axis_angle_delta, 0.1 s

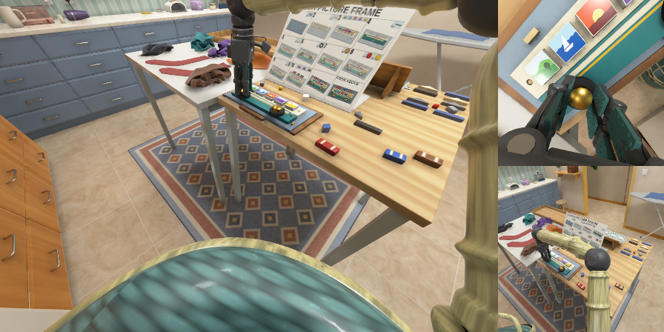R 676 285 875, 0 0 -100, -99 -11 0, 29. Base. Camera 110 30 1135, 62 25 -74, 38 -92 0

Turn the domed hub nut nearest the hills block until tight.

position: 0.0 0.0 0.0; rotation: -0.02 -0.01 -1.00 28.5; gripper: 0.0
